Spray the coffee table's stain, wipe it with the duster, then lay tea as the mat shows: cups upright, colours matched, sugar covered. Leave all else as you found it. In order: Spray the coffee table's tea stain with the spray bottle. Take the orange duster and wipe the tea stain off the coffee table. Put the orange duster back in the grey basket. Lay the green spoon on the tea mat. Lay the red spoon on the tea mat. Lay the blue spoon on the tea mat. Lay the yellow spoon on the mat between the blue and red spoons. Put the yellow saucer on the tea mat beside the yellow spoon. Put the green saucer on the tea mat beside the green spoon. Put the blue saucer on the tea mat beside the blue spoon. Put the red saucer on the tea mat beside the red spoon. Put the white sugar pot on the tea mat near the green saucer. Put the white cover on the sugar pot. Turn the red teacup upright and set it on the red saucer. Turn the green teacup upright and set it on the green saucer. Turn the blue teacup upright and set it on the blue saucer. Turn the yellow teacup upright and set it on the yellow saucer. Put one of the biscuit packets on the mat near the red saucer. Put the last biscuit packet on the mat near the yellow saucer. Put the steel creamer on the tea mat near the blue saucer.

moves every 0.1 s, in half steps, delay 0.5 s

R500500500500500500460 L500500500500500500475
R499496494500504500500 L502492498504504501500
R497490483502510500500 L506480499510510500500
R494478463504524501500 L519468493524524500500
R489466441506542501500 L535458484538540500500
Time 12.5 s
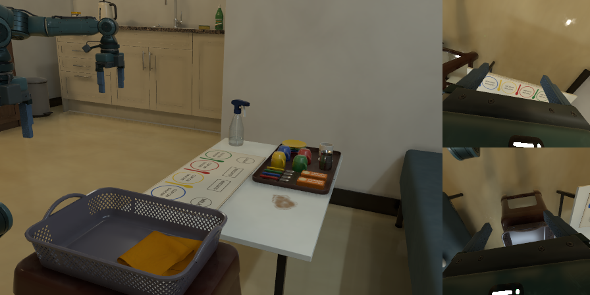C518 R392565430500600499532501595110e351510368 L401564591500600501531500595110e327509581

R488456425510560502500 L548456478549552500500
R485452418512572502500 L555460477555558501500
R487452419512578502500 L557466475556560503500
R487452421512580502500 L557470475556562503500
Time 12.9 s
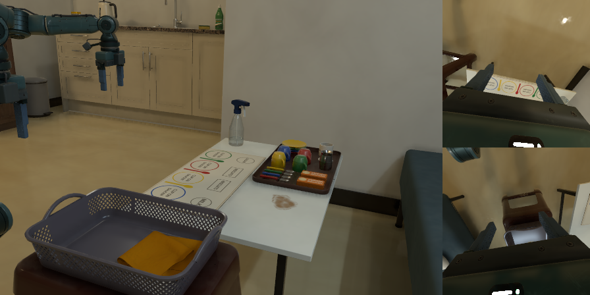C518 R391564428500600500537500593087e350510367 L402561591500600506536494593086e328509582

R488454423513580504500 L555472477556560503500
R490454425514580502500 L555472477556560503500
R490456425514580502500 L555472473556560505500
R490456425514580502500 L555474473558558506500
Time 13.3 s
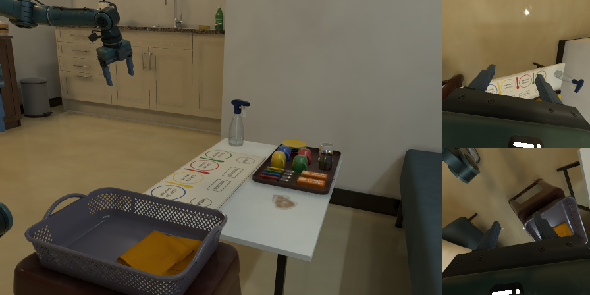C518 R388554412502600507574494567070e342508353 L413552587508591540568465565085e334500583

R491454421514580500500 L558472471562558504500e552456478
R491454421514578500500e461486479 L558472467562556502500e562444470
R490450415516580501500e433482465 L559472463565554501500e572440459
R488450411518578499500 L561470463565550501500
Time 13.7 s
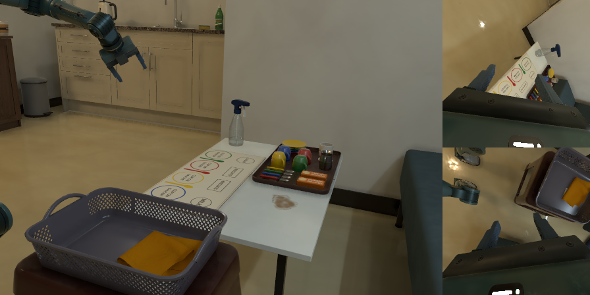C518 R386544396507599515599490514070e329506340 L425546581530569566587451511085e344490582

R488448411515570496500 L562474458563546500500
R491454421512556498500 L564474456561544498500
R494464438510540500500 L554480458549534496500
R495476459506526501500 L537486470533522497500
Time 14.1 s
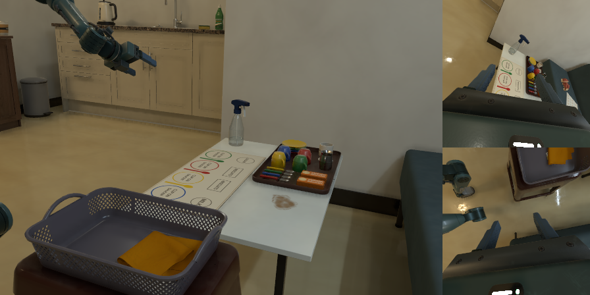C518 R384534379517597518590493456070e316502331 L437541575558538572581462455085e356480577

R495488479502512500500 L521492483516512499500
R499496492 L509498495506504499500
hold
L500500500
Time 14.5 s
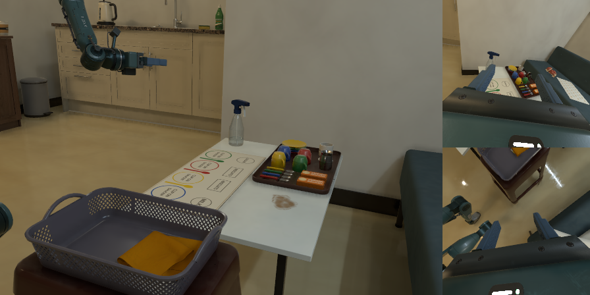C518 R381524362528594519559498420070e302497325 L450535565581507558559492420085e371472566

R500500500
hold
hold
R500506500 L500506500
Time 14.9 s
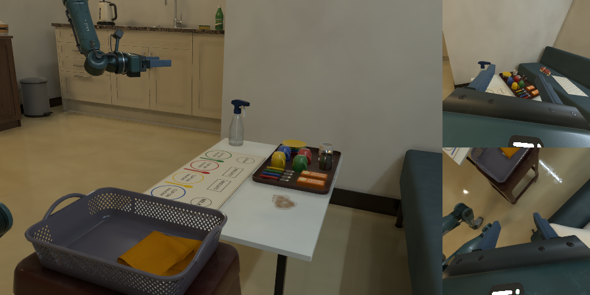C518 R381521358529594518552500415070e298496324 L454534562585500552552500415085e376471561

R500516500e500514500 L500516500e497516504
R500526500e500526500 L500526500e495528503
R500534500e500538500 L500536502e495538503
R500542500e500544500 L500542500e500542500
R500552500e498548500 L500550500e502548498
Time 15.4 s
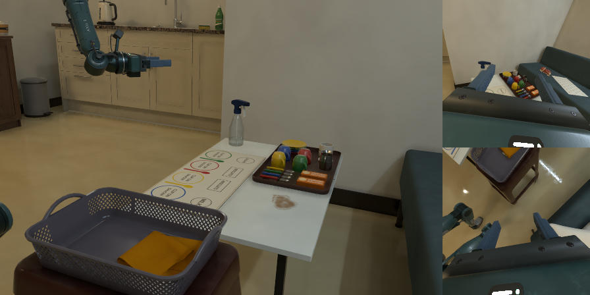C518 R381522358529594518553500415070e299496324 L454534562585500553553500415085e376471561

R500556500e498548500 L500556500e505552497
R500554500e498548500 L500554500e505550497
R500546500e500546500 L500546500e502544498
R500544500e500544500 L500542500e500542500
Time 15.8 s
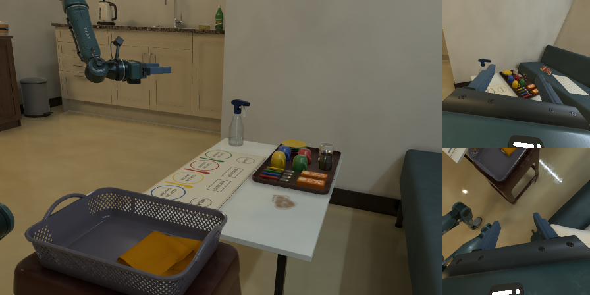C518 R381527358529594518553500415070e298501324 L454539562585500553553500415085e376477561

R500544500e500544500 L500544500e500544502
R500540500e500540500 L500542500e500542502
R500538500e500538500 L500538500e500538500
R500538500e500538500 L500538500e500538500
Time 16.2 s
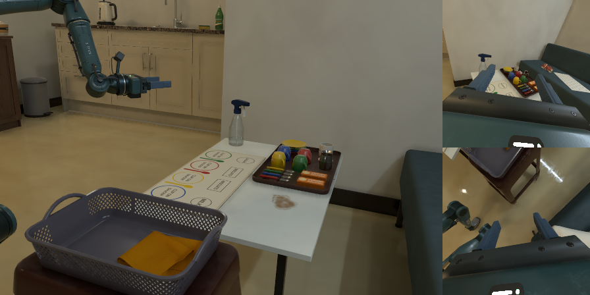C518 R381539358529594518553500415070e298511324 L454551562585500553553500415085e377487561

R500538500e500538500 L500538500e500538500
R500538500e500538500 L500538500e500538500
R500538500e500538500 L498538500e500538500
R500538500e500538500 L500538500e500536500
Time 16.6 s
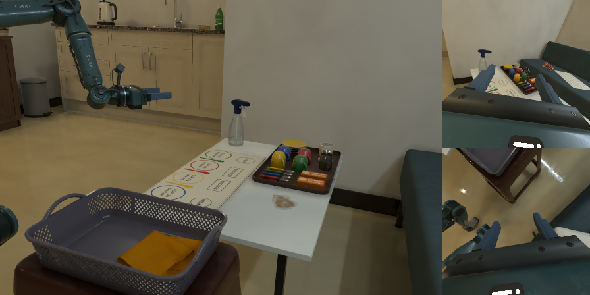C518 R381548358529594518553500415070e298520324 L454560562585500553553500415085e377496561

R500536500e500538500 L500536500e500536500
R500534500e500536500 L500534500e498536502
R500536500e500536500 L500538500e498538502
R500538500e500538500 L500538500e500538500
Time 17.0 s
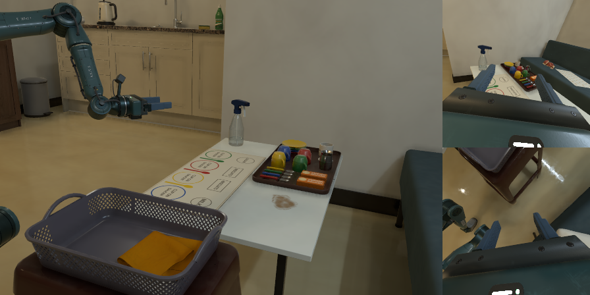C518 R381556357529594518553500415070e298528324 L454568562585500553553500415085e377504561

R500538500e500538500 L500536500e500536500
R500538500e500538500 L500536500e500536500
R500536500e500536500 L500538500e500538500
R500534500e500536500 L500536500e500536500
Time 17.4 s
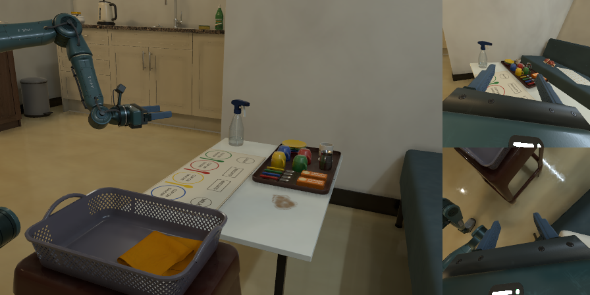C518 R381564358529594518553500415070e298536324 L454576562585500553553500415085e377512561

R500534500e500536500 L500534500e498536500
R500532500e502538500 L500530500e493534505
R500524500e504532501 L500522500e493528505
L500510500e495514503
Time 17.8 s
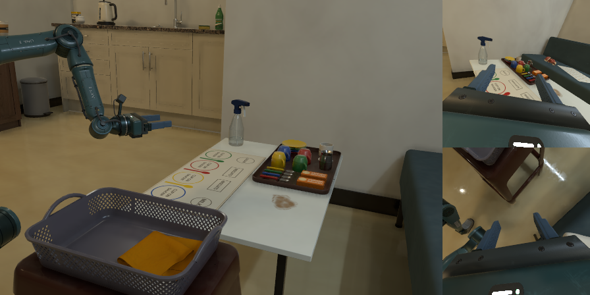C518 R381571357529594518553500415070e298544324 L454583562585500553553500415085e377520561

R500502500
hold
hold
hold
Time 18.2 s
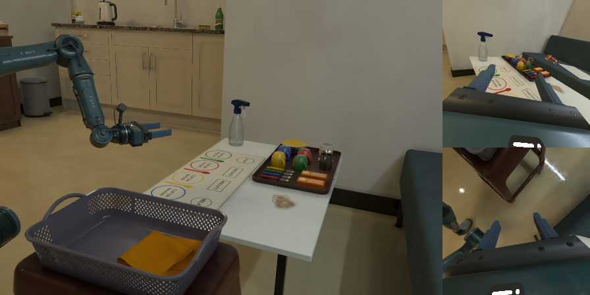C518 R381579357529594518553500415070e298552324 L454591562585500553553500415085e376528561

hold
B500501500
B501503501
B503506502
B505510502
B506513503
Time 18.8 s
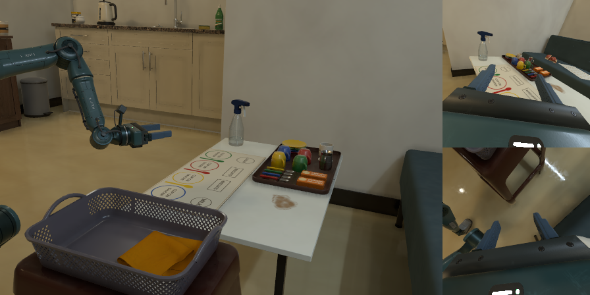C518 R381580358529594518553500415070e299554324 L454592562585500553553500415085e376530562

B507516504
B508519505
B509522505
B510524505
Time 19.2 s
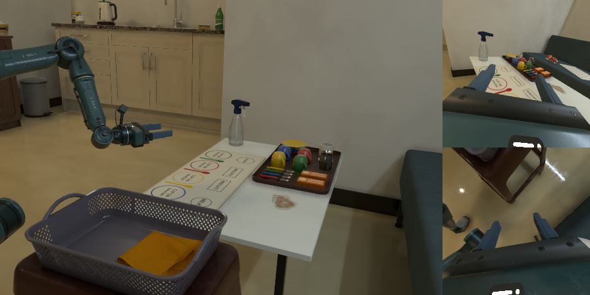C518 R382580359529594518553500415070e300554325 L454592564585500553553500415085e376530563

B511526506
B513529507
B514531508
B514533508
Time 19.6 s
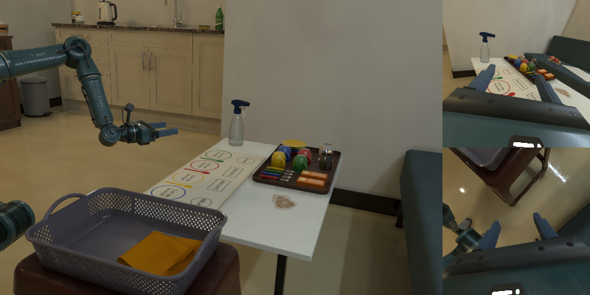C518 R389580366529594518554500416070e306554331 L459592572584500554554500416085e380530569

B515535508
B516537509
B516538509
B516539509
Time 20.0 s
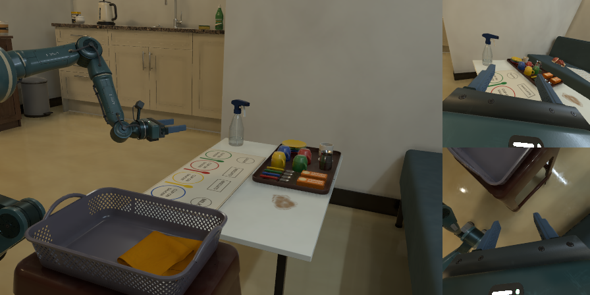C518 R399580377528594519556500417070e316554340 L465592585583500556556500417085e386530579

B517540509
B517540510
B517541510
B517540510
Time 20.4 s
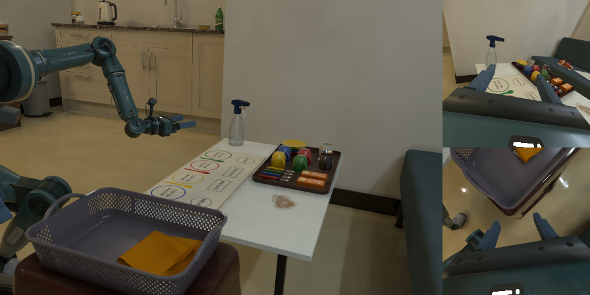C518 R410580390528594520557500418070e330554353 L472592599582500557557500418085e394530594

B517540510
B517540509
B517539509
B516538509
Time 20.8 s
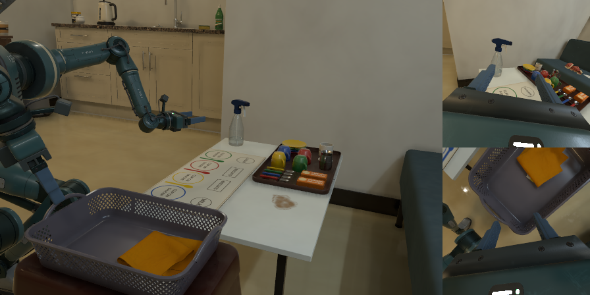C518 R424580408527594520560500420070e345554368 L479592618580500560560500420085e402530611

B516537509
B515536509
B514533508
B514532507
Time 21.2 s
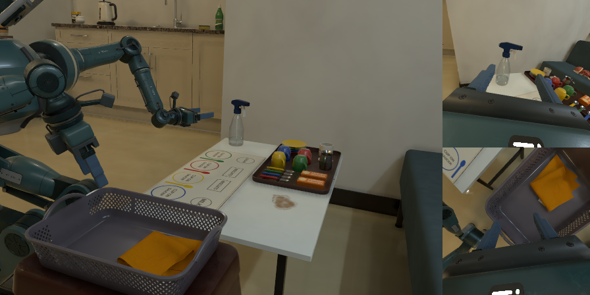C518 R439580428527594521562500422070e360554383 L488592640578500562562500422085e410530628

B513530507
B512528507
B511525506
B510522505
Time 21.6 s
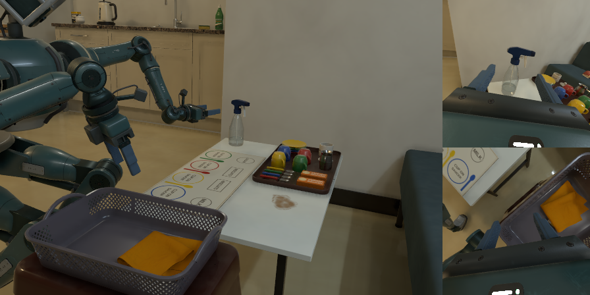C518 R450580442526594522564500423070e373554398 L494592655577500564564500423085e416530644

B508519505
B507517504
B506514503
B505511503
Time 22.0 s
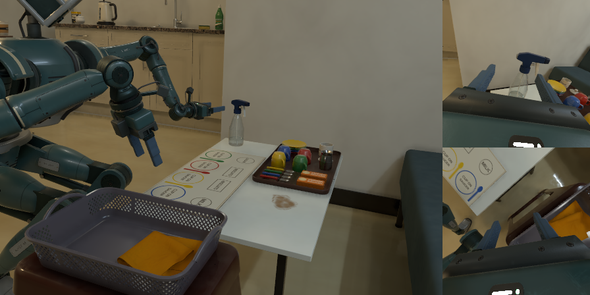C518 R459580456526594522566500425070e383554410 L498592670575500566566500425085e422530657

B503507502
B502504501
hold
hold
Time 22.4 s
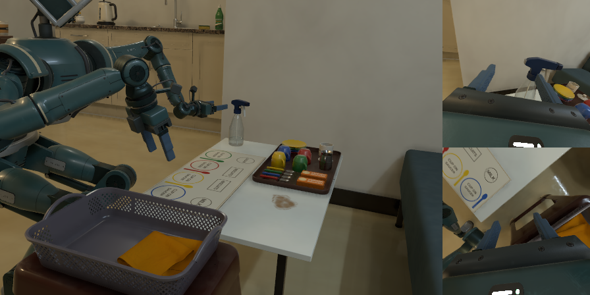C518 R466580467525594523567500426070e390554419 L502592681574500567567500426085e425530666

hold
L496500499490502505500
L492500497480506510500
L489500496470508513500
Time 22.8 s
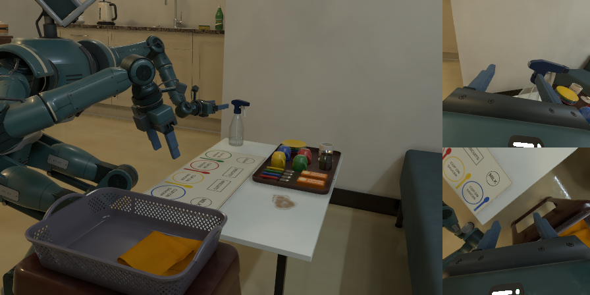C518 R468580470525594523567500426070e393554422 L503592684574500567567500426085e426530669

L486502493462510516500
L483502488458514510500e423480532
L483504481458518504500e441466515
L488500481475516487500e453504517
L495498479496512469500e456572529
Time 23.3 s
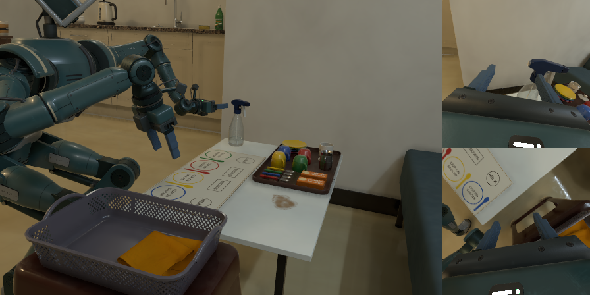C518 R468580470525594523567500426070e393554422 L502592684575505566566498425085e422528672

L504502478508506467500e445636533
L506500489513498475500e434664519
L508498495516496480500e441662498
L510498495517494483500e463628485
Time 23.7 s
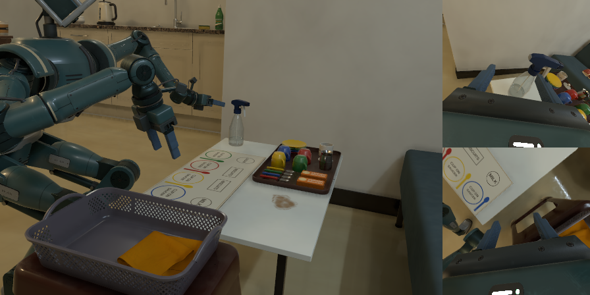C518 R468580470525594523567500426070e393554422 L499592682579528555560482422085e407524678

L519504488520494486500e488620468
L540510476526488492500e515642442
L558520468529480502500e543642422
L567524467524478515500e571600421
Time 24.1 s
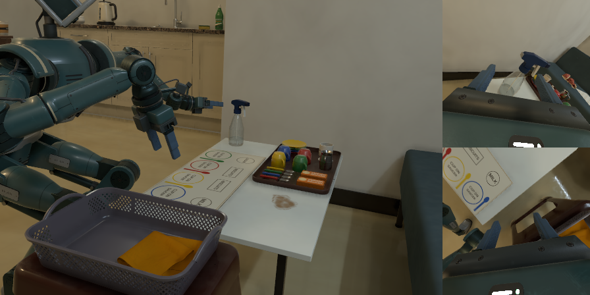C518 R468580470525594523567500426070e393554422 L499593677587515547550470419085e396547683

L566524477517480523500
L548520490512484521500
L527512497505490515500
L510508502501496509500
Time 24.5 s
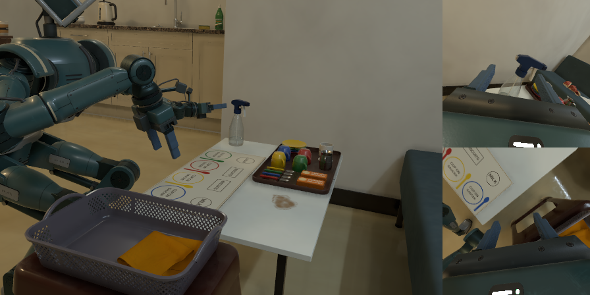C518 R468580470525594523567500426070e393554422 L503592675585498553551476417085e392576676

hold
L500500500500500500500
hold
L500500500
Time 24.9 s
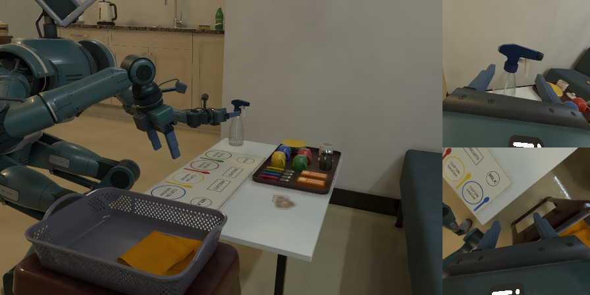C518 R468580470525594523567500426070e393554422 L517597669575498566566497425085e407591662

hold
hold
L501500503
L506502506
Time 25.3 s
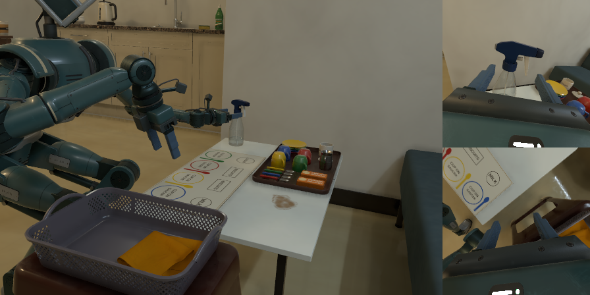C518 R468580470525594523567500426070e393554422 L519598669574500567567500426085e408592661

L512502515500498500500
L523504525
L534502536
L539500540
L538500537
L530500528
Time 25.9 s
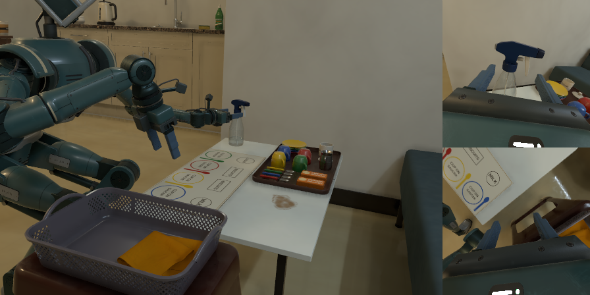C518 R468580470525594523567500426070e393554422 L519598670574500567567500426085e409592661

L522500521
L518500515
L512500513
L506500506
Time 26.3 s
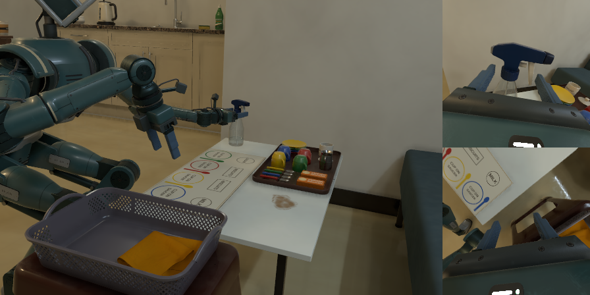C518 R468580470525594523567500426070e393554422 L527599678574500568568500426085e413591659

hold
L502500501
L500500500500498500478
L500500500
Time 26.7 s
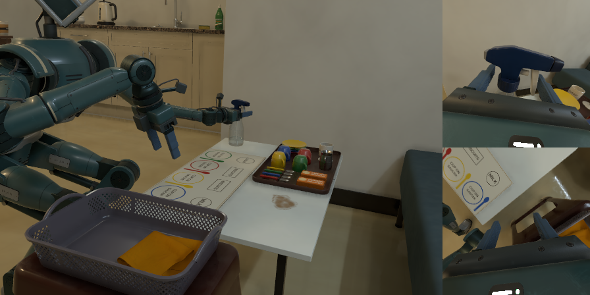C518 R468580470525594523567500426070e393554422 L531599682574500568568500426085e417590657

L500500500500500500500
hold
hold
hold
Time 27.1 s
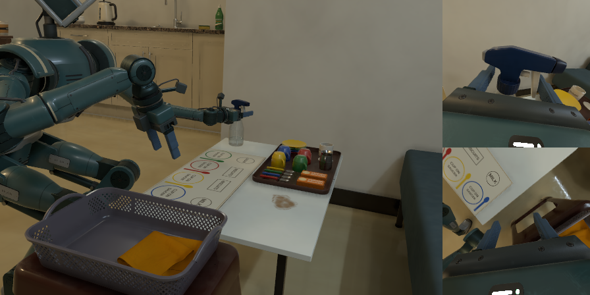C518 R468580470525594523567500426070e393554422 L532599683574500568568500426084e418589657

hold
hold
L499502502
hold
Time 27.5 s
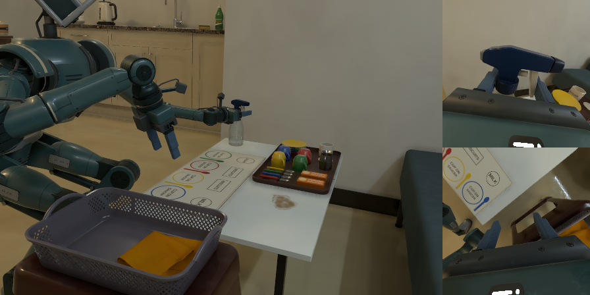C518 R468580470525594523567500426070e393554422 L532599682573500568568500427065e418590657

hold
L500490500
L499476496
L502460471505502504500
